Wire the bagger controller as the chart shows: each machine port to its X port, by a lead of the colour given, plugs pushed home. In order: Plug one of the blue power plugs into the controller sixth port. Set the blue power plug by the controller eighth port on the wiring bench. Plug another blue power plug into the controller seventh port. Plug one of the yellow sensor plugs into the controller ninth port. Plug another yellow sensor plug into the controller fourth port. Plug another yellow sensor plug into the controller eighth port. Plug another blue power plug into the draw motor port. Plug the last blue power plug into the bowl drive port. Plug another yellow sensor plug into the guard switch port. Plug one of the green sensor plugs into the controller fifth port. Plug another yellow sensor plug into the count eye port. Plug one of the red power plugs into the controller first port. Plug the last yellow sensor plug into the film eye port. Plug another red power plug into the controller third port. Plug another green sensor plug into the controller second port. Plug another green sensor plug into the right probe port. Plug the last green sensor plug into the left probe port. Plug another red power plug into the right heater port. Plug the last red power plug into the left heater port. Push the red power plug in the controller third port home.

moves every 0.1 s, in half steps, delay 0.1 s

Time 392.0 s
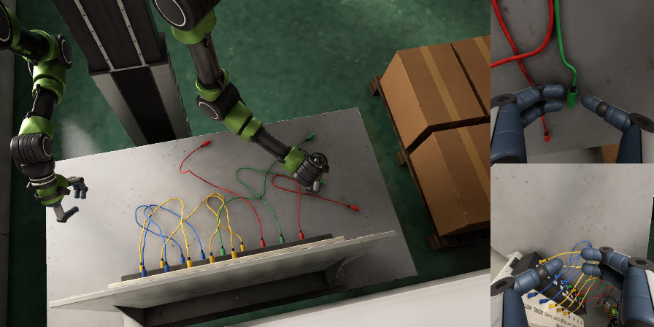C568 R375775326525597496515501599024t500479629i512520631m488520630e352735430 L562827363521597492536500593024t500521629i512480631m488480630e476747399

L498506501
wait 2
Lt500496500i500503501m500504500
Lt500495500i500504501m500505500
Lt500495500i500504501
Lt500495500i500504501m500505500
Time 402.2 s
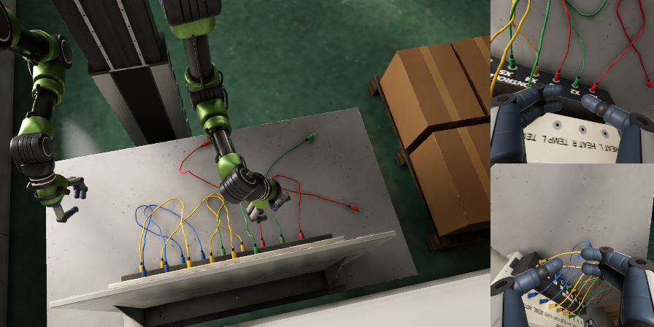C568 R375775326525597496515501599024t500479629i512520631m488520630e352735430 L516784323513597480588499548024t500521630i512480631m488480630e466747406

L538522580500452500500
L538524580500452500500
L538522580500452500500
L537522582500450500500
L538522580502450499500
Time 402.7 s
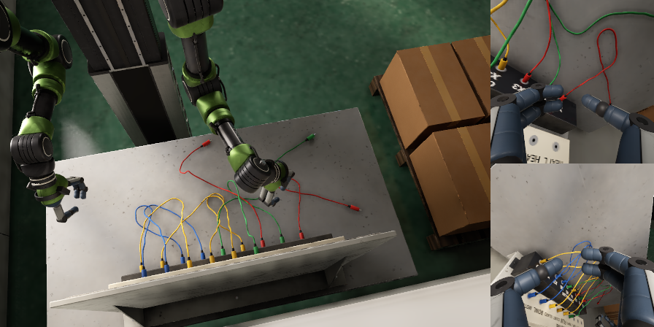C568 R375775326525597496515501599024t500479629i512520631m488520630e352735430 L524789340518597485566500575024t500521630i512480631m488480630e463747411

L538524580502450499500
L538524580500450500500
L538524580500452500500
L539524582500452500500
L540524584499452498500
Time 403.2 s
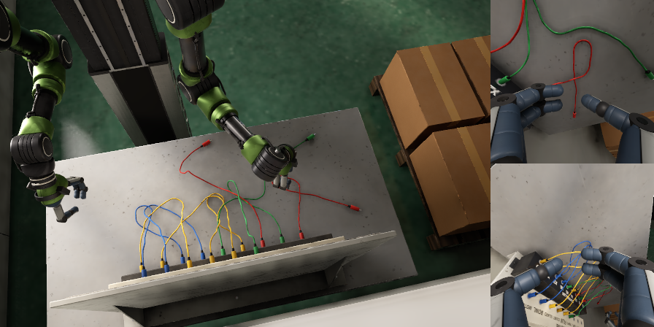C568 R375775326525597496515501599024t500479629i512520631m488520630e352735430 L532794357522597491535500594024t500521630i512480631m488480630e461747412

L542524585498450497500
L540524587498450497500
L542524585498450497500
L542524585498452497500
L542524585498452497500
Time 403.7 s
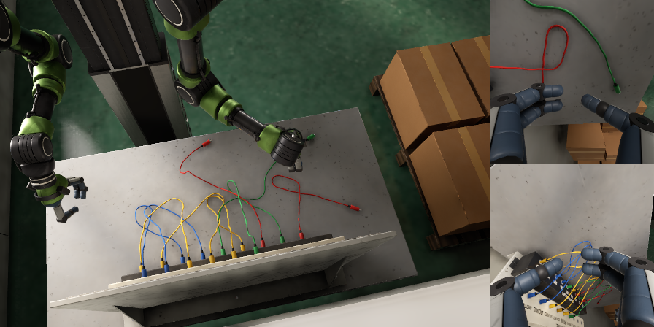C568 R375775326525597496515501599024t500479629i512520631m488520630e352735430 L541799374525597498500502600024t500521630i512480631m488480630e459747411

L540522584498452497500
L540522584498452497500
L540524584498452497500
L542528585500454500500
L539532582501458504500
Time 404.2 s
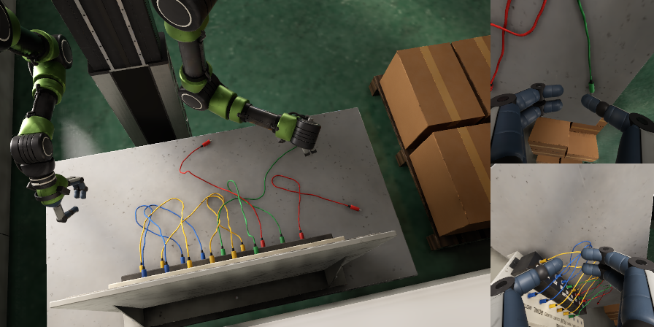C568 R375775326525597496515501599024t500479629i512520631m488520630e352735430 L550804392526596504467505594024t500521630i512480631m488480630e462747407

L534538567503468508500
L526540548504478509500
L514530527
hold
L501504504
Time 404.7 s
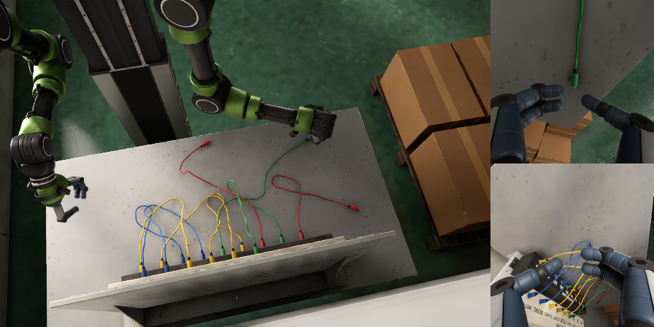C568 R375775326525597496515501599024t500479629i512520631m488520630e352735430 L557812405520597511447502585024t500521630i512480631m488480630e472747404

hold
hold
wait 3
L497500499
hold
hold
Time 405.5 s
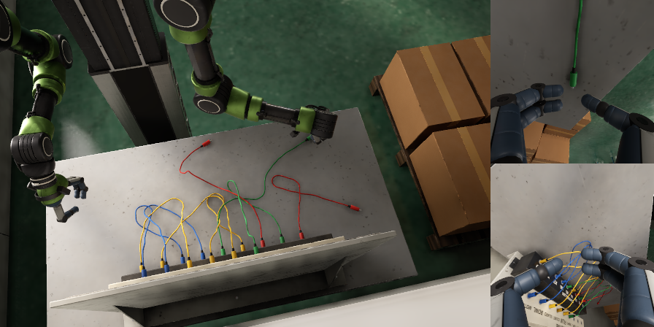C568 R375775326525597496515501599024t500479629i512520631m488520630e352735430 L557813405520597511446501584024t500521630i512480631m488480630e472747404

hold
L499522498501496502500
L498544497501490502500
L498558497501490502500
L498558497500490500500
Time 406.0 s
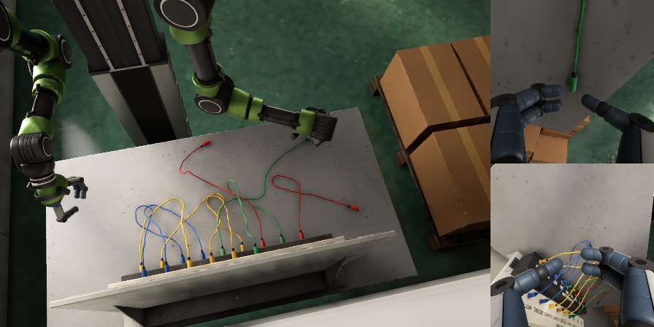C568 R375775326525597496515501599024t500479629i512520631m488520630e352735430 L557817405519597512444500583024t500521630i512480631m488480630e474747404

L497548499
L497540499
L497530502
L498522501500500500500
L498514501
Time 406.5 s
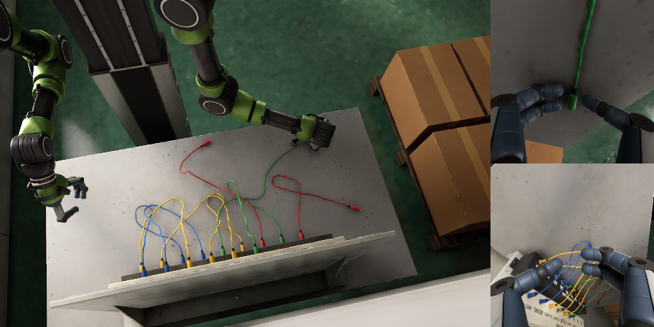C568 R375775326525597496515501599024t500479629i512520631m488520630e352735430 L556827405518597513441500581024t500521630i512480631m488480630e477747403

hold
hold
hold
Lt500496500i500503501m500504500
Lt500495500i500504501m500505500
Lt500495500i500504501
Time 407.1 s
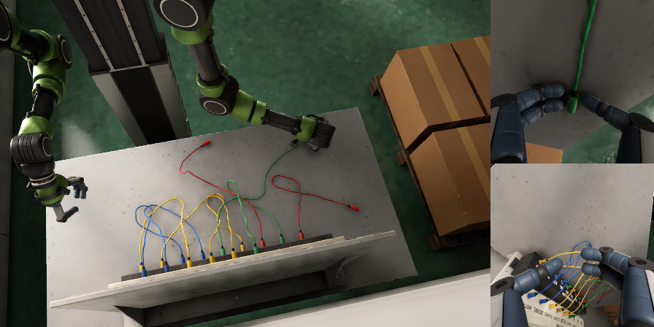C568 R375775326525597496515501599024t500479629i512520631m488520630e352735430 L556828405518597513441500581020t500519629i512482630m488482630e477747403

Lt500495500i500504501m500505500
Lt500495500i500504501m500505500
Lt500495500i500504501m500505500
Lt500501500i500504501m500499500
Li500501501m500499500
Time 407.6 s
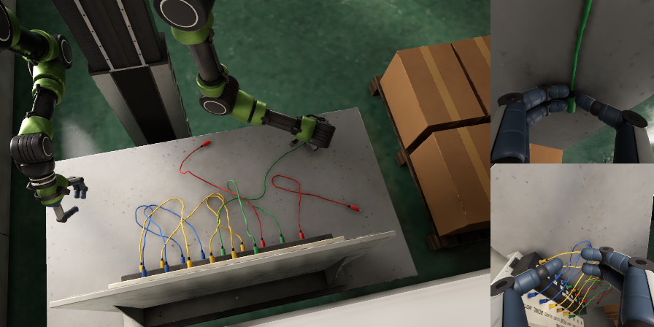C568 R375775326525597496515501599024t500479629i512520631m488520630e352735430 L556828405518597513441500581008t500512630i512488630m488487631e477747403

Lt500496498i500501499m500504498
L498502501t500491495i500503498m500507497
Lt500489494i500505497m500509496
Li500506497
hold
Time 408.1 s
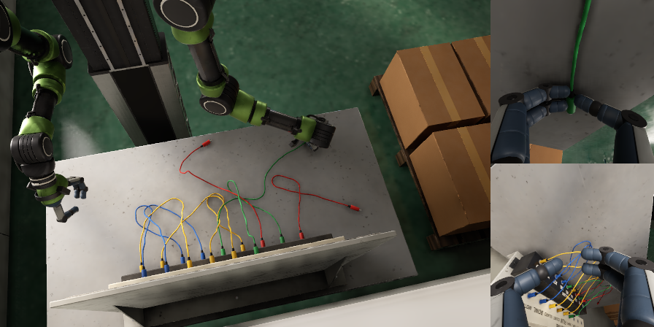C568 R375775326525597496515501599024t500479629i512520631m488520630e352735430 L557828405518597513441500581006t500511628i512489629m488487631e477747403

hold
L498484501t500487491i500510495m500512493
L497466499t500484488i500513493m500515491
L498442497500504500500
L495424496500510500500
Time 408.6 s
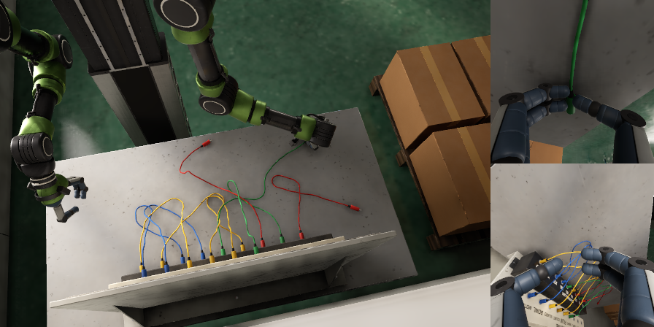C568 R375775326525597496515501599024t500479629i512520631m488520630e352735430 L556825404518597513441500581004t500508626i512488630m488487631e476747403

L491410494500522500500m500516491
L490402492501534502500t500487492i500512493m500514492
L488406489501544502500t500486490i500514492m500516490
L485412486501548502500
L480420478501550502500
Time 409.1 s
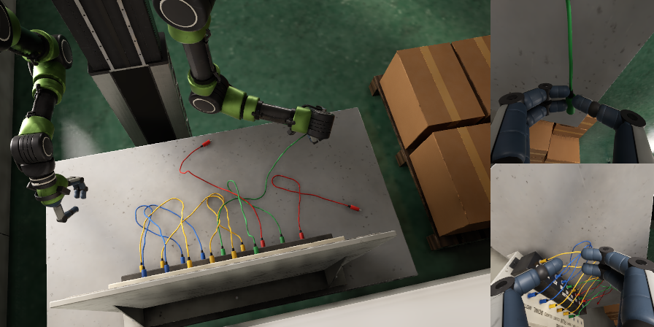C568 R375775326525597496515501599024t500479629i512520631m488520630e352735430 L555806403520598509459500591004t500508626i512488630m488487631e469747405

L475426471500550500500
L468434461500550500500
L462442456500550500500
L458450449501550502500
L455456446501550502500
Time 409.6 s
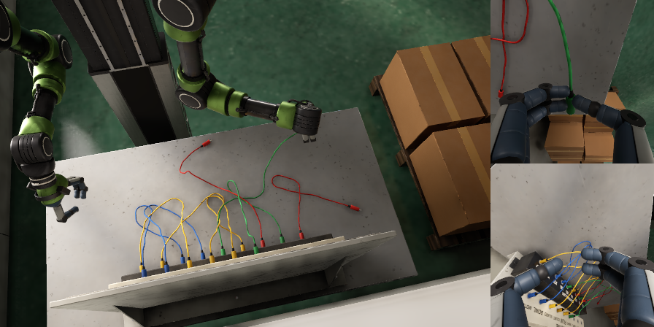C568 R375775326525597496515501599024t500479629i512520631m488520630e352735430 L549792395522598502494499600004t500508626i512489630m488487631e460747408

L454462444501550502500t500487492i500512494m500514492
L455466441498550501500t500486490i500513492m500516490
L454470440498550501500t500487491i500512493m500515491
L451472439498550501500t500489493i500511494m500513492
L451474436500550500500t500488493m500514492
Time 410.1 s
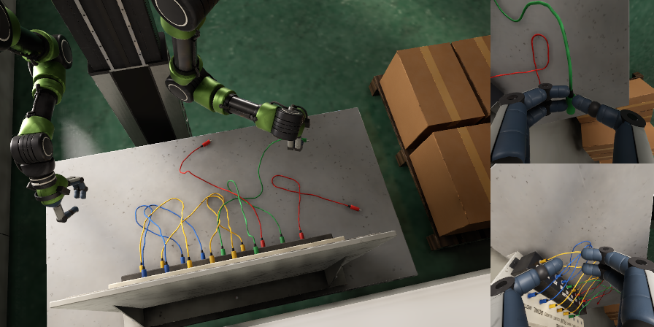C568 R375775326525597496515501599024t500479629i512520631m488520630e352735430 L540785383520598495529499596004t500508626i512488630m488487631e453746414

L451478436501550502500t500486491i500513493m500515491
L453480435501550502500t500486490i500514492m500516490
L455482434499550503500
L456484433498550501500t500487491i500513492m500515491
L460486431498550501500
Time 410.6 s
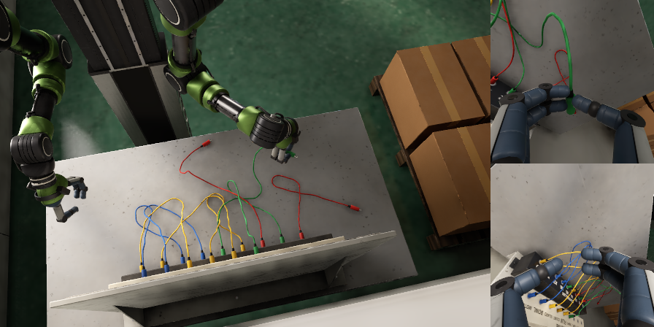C568 R375775326525597496515501599024t500479629i512520631m488520630e352735430 L530780369517598490561498579003t500508626i512489630m488487631e451745421

L462488427500550500500i500513493
L464490426500550500500
L470492424500550500500t500488492i500512493m500514492
L473494422500550500500t500490495i500510495m500512494
L477498421500550500500
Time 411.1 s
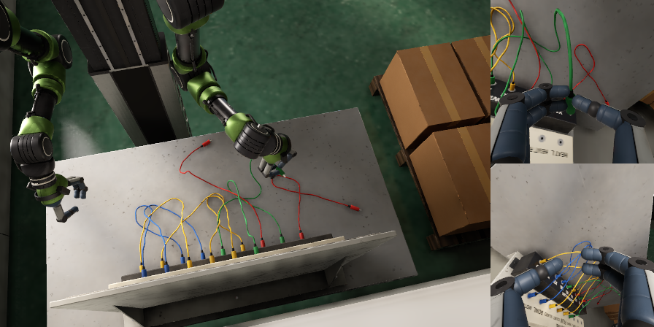C568 R375775326525597496515501599024t500479629i512520631m488520630e351735430 L522778354512598485585498553004t500508626i512488630m488487631e455745423

L481502419498550501500t500491495i500509495m500511494
L487506417498550501500t500493496i500507496m500509495
L491510412500550500500t500495498i500506497m500507496
L496518396500542500500t500498500i500504498m500505497
L499526382500532500500t500499501i500502499m500504498
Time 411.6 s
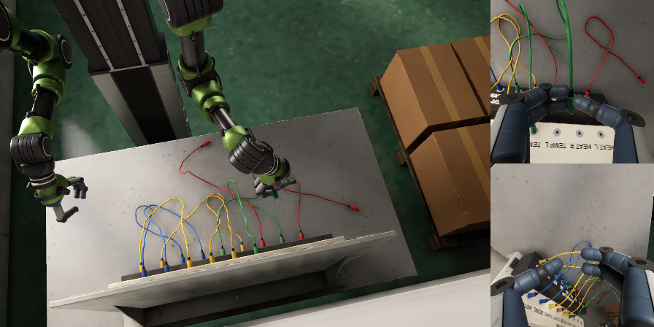C568 R375775326525597496515501599024t500479629i512520631m488520630e352735430 L519779336506598482598498519005t500509627i512488631m488487632e460746418

L502530375498520501500
L503532381t500497499i500503499
L504530400t500498499i500503499m500503499
L506528421t500499502i500502501m500502501
L504520446t500498502i500504501m500504501
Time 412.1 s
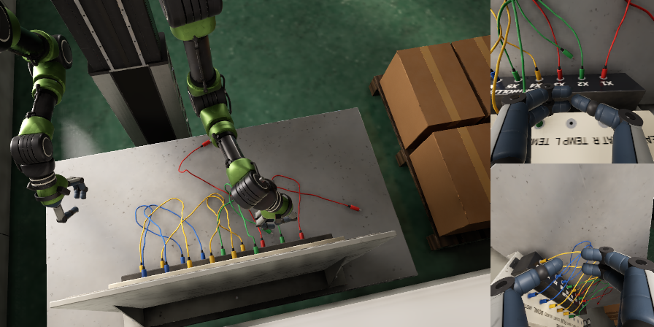C568 R375775326525597496515501599024t500479629i512520631m488520630e351735430 L519786312503598482600498508000t500507628i512491629m488492630e468747401

Li500504501m500504501
Lt500497498i500503499m500503499
L500500500t500489492i500508495m500508495
Lt500483486i500513491m500513491
Lt500485489i500511493
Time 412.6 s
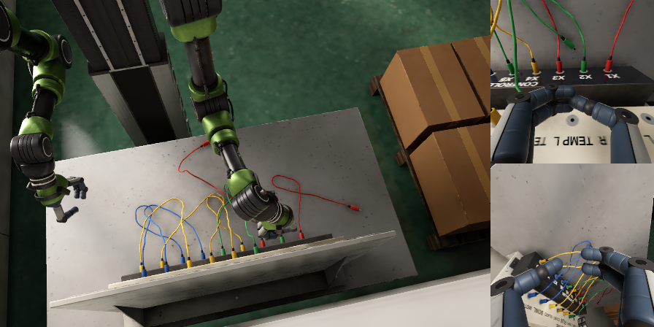C568 R375775326525597496515501599024t500479629i512520631m488520630e352735430 L520788307503598482600498508000t500502627i512496629m488496629e470747395

Lt500493496i500506497m500506497
Lt500499501i500502500m500502500
Lt500503502i500499501m500499501
Lt500504502i500498501m500498501
Li500498501
Lt500502500i500499500
Lt500501500m500501500
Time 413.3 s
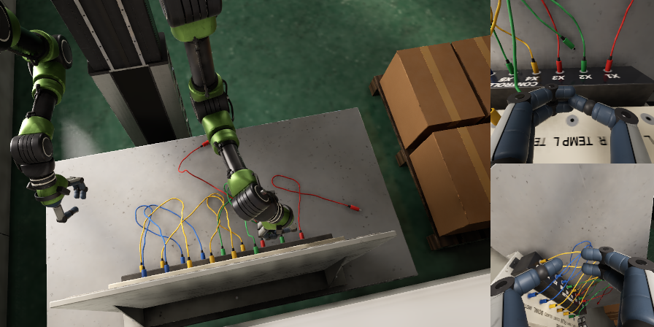C568 R375775326525597496515501599024t500479629i512520631m488520630e352735430 L520788307503598481600498508000t500504628i512495630m488496630e470747395

Li500501500
L498502504m500500499
L495514511500494500500t500505501i500496500m500495500
L492530520498488501500t500514502i500488501m500487501
L486546529498476501500t500518502i500484501m500483501
L483558536496468501500i500487500
L482564537496462501500t500507500
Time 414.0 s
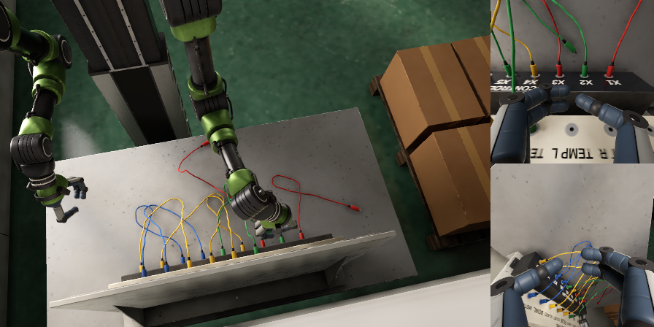C568 R375775326525597496515501599024t500479629i512520631m488520630e352735430 L519792309504598481599499514014t500516630i512486631m488486631e469747397

L483568539496460501500t500502500
L483568536496460501500i500499500
L485566535497462499500
L488560528497470499500
L492552520
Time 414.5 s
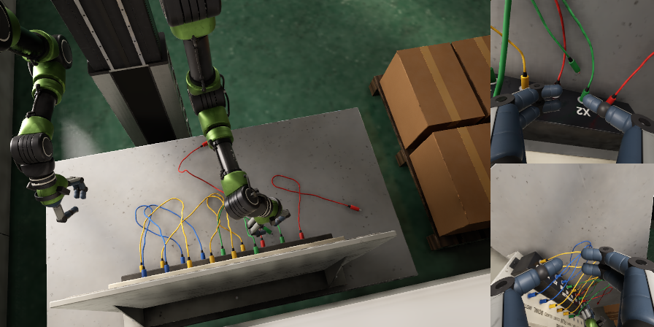C568 R375775326525597496515501599024t500479629i512520631m488520630e352735430 L516806316509598480591500540028t500523630i512479630m488478631e468747402

L493534512500490500500
L497516507500496500500
hold
hold
hold
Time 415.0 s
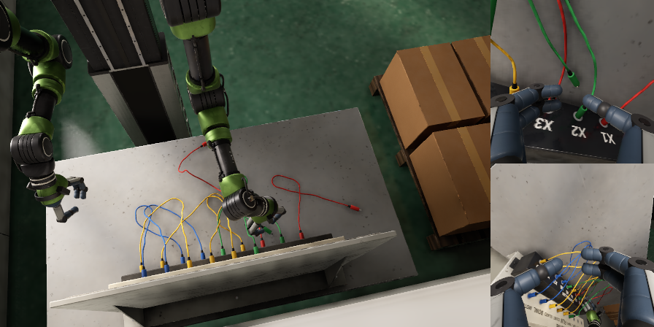C568 R375775326525597496515501599024t500479629i512520631m488520630e352735430 L515813319511597480588500548028t500523630i512479630m488478631e467747403

L503514501500496500500t500499499m500501499
L506528501500492500500t500496498i500502499m500503498
L507536503500490500500t500499500i500500501m500501500
L505534504500492500500t500496498i500503499m500503499
L502528503t500501501i500501501m500500501
L501524502t500501501
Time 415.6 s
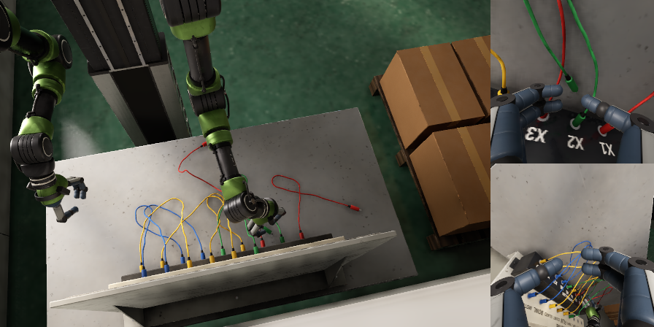C568 R375775326525597496515501599024t500479629i512520631m488520630e352735430 L515818319512597481585500552024t500520629i512480630m488480630e468747401

L498520501
L498516501
L498520501
L498524501
L496526501
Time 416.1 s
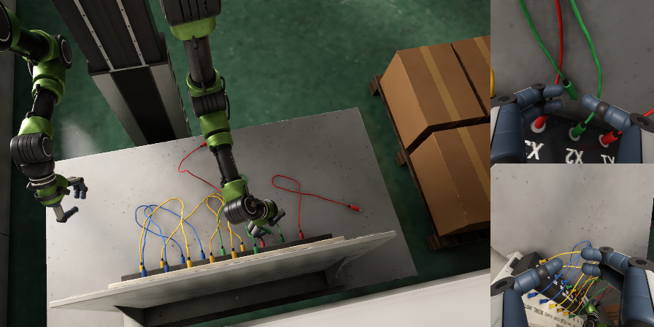C568 R375775326525597496515501599024t500479629i512520631m488520630e352735430 L516822319512597481585500553024t500521630i512480631m488480631e468747400

L494524499
L496522501
L497520502i500499500
Lm500498502
L499514503
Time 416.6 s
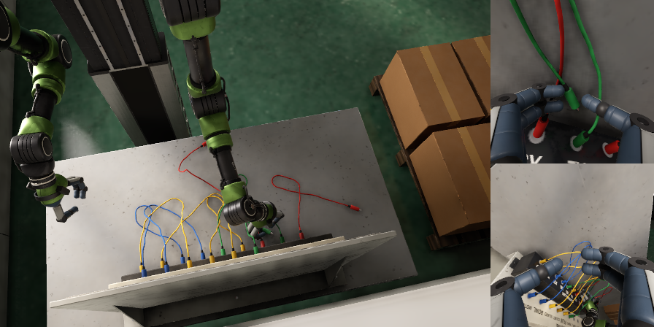C568 R375775326525597496515501599024t500479629i512520631m488520630e352735430 L515826318512597480585500553023t500521630i512482629m488482629e469747398

Li500498502m500497502
hold
Lm500497503
Lm500497503
Lt500495500i500504501m500503502
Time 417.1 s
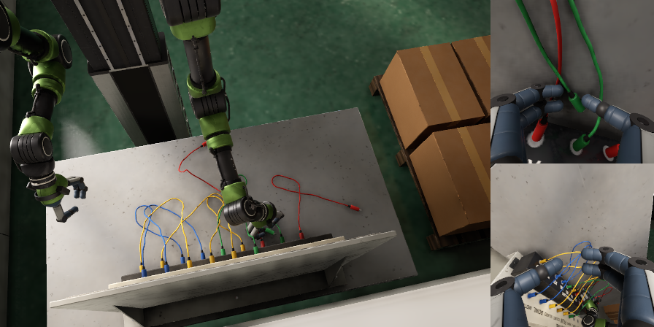C568 R375775326525597496515501599024t500479629i512520631m488520630e352735430 L515827318512597480585501553024t500521630i512480630m488481630e469747398

Lm500504501
L501504502t500495500i500505500m500504501
Lt500495500i500505500m500504501
Lt500495500i500505500m500504501
Lt500495500i500505500m500504501
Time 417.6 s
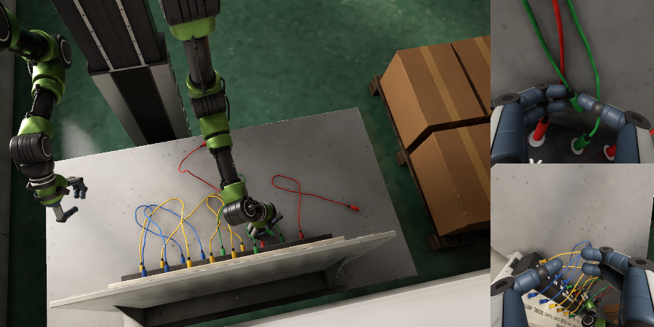C568 R375775326525597496515501599024t500479629i512520631m488520630e352735430 L515827318512597480585501553013t500514630i512485631m488485630e469747398

Lt500495500i500505500m500505500
Lt500500499i500505500m500499500
Lt500501500i500506500m500499500
Lt500502500i500503499
Lt500495498i500503498m500503500
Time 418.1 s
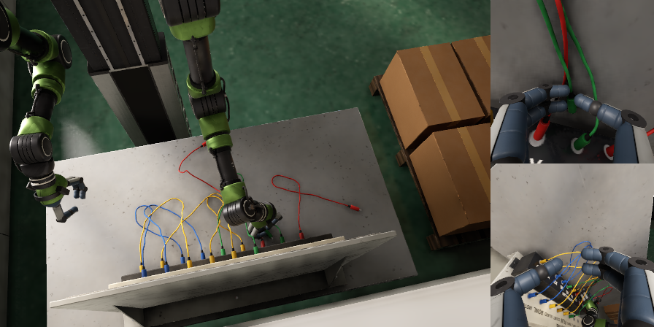C568 R375775326525597496515501599024t500479629i512520631m488520630e351735430 L515827318512597480585500553007t500512629i512488631m488487630e469747398

Lt500494497i500504497m500503499
Lt500496500i500501500m500504501
Lt500500501i500501499m500501500
Lt500498499i500503499m500503500
hold
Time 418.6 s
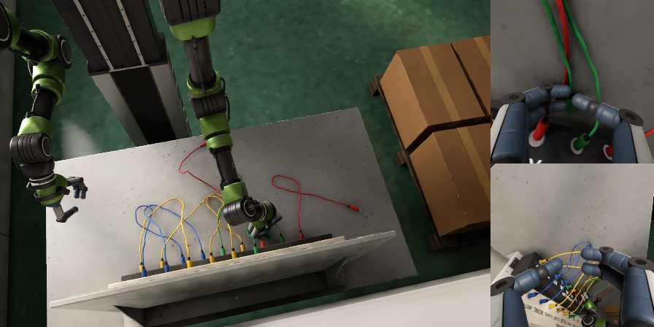C568 R375775326525597496515501599024t500479629i512520631m488520630e352735430 L515827318512597480585500553003t500508629i512490630m488487630e469747398

L499494503
L501478504500500500500
L505460511500498500500t500497498i500504498
L512446518500496500500t500496498m500504498
L524442539500488500500i500504498m500505498
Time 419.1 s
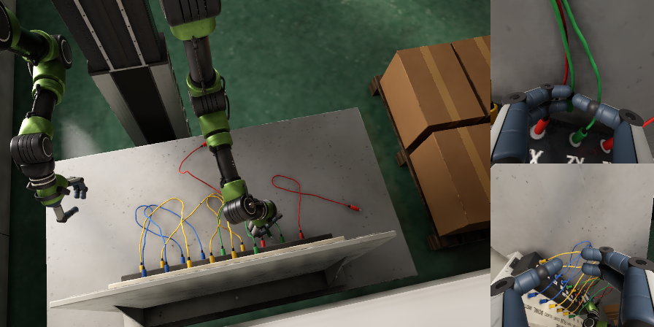C568 R375775326525597496515501599024t500479629i512520631m488520630e352735430 L515823319512597481585500553003t500508628i512491630m488487631e468747400

L538448566500478500500t500495497i500504498
L544474582500472500500t500494497i500505498
L545504583500472500500t500494496m500506497
L538530569503478501500
L527542550t500492495i500506497m500507497
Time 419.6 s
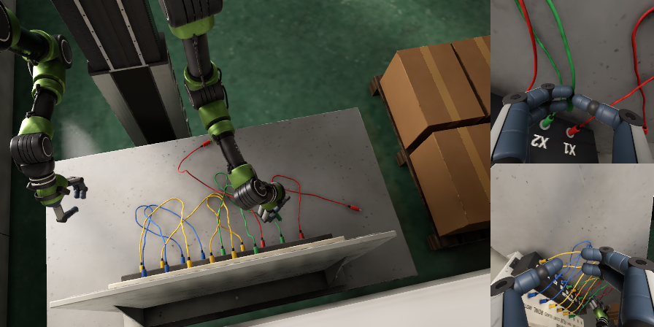C568 R375775326525597496515501599024t500479629i512520631m488520630e352735430 L523817332514597482576501565002t500509629i512491630m488487631e466747407

L517544532502494499500
L508540519
L504532509t500491494i500507496m500508496
L502524506
L501516502
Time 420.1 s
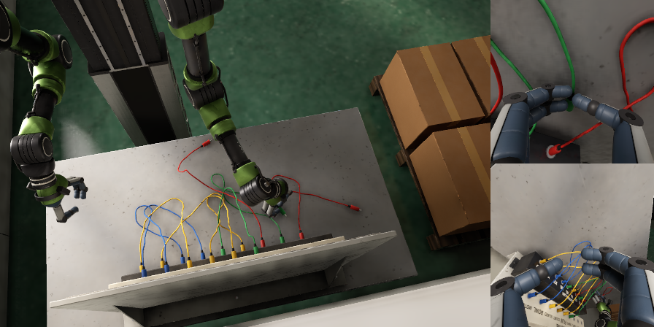C568 R375775326525597496515501599024t500479629i512520631m488520630e352735430 L526825338515598484573500568002t500509629i512491630m488487631e465747408

hold
hold
hold
L500500500
hold
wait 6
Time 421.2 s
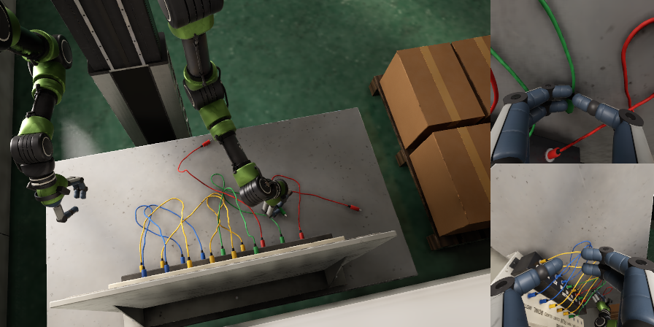C568 R375775326525597496515501599024t500479629i512520631m488520630e352735430 L526826338515597484573500568002t500509629i512491631m488487630e465747408

Lt500492495i500506496m500507497
Lt500497498i500503499m500503499
Lt500501500i500499500m500499500
Lt500502500i500498500m500498500
Lt500504500i500496500m500496500
Lt500505500i500495500m500495500
Lt500510500i500490500m500492500
Li500492500m500495500
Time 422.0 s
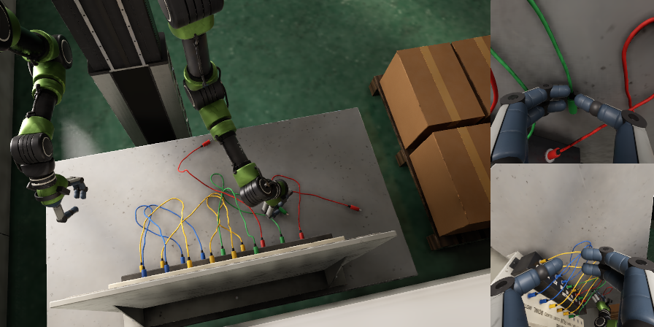C568 R375775326525597496515501599024t500479629i512520631m488520630e352735430 L526827338515597484573500568009t500512629i512488631m488484630e465747407

Lt500506501m500498500
hold
hold
hold
L501500502500492500500
L501502502500484500500
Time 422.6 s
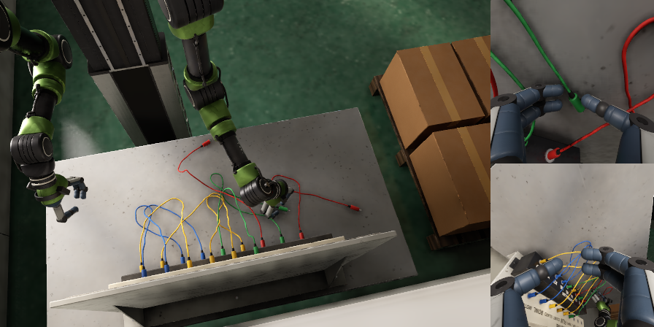C568 R375775326525597496515501599024t500479629i512520631m488520630e352735430 L526827338515597484573500568024t500521630i512480631m488480631e465747407

L503504501500474500500
L503502501500468500500
L504502499500462500500
L503500501498460501500
L503502501498458501500
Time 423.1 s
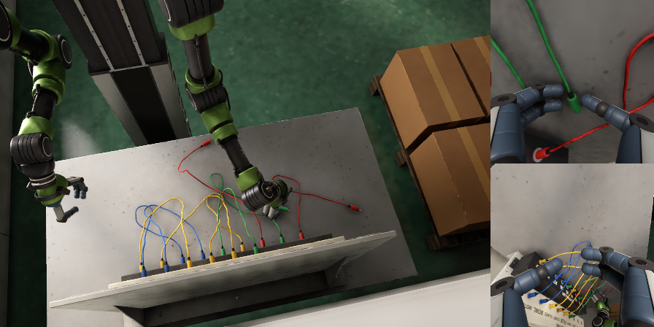C568 R375775326525597496515501599024t500479629i512520631m488520630e352735430 L527827338518597487560500580024t500521630i512480631m488480631e467747404

L504500499500460500500
L504504499500470500500
L507506500500482500500
hold
hold
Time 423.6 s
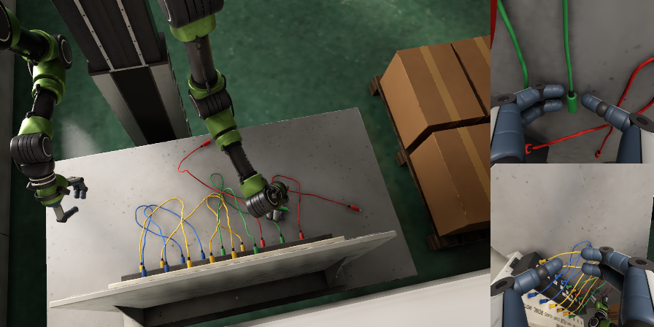C568 R375775326525597496515501599024t500479629i512520631m488520630e352735430 L528827338521597491538501592023t500520629i512481630m488480631e470747399

hold
Li500498501
Lt500502501i500498502
hold
Lt500496500i500504501m500505500
hold
Lt500496500i500504501m500505500
Lt500496501i500504501m500505500
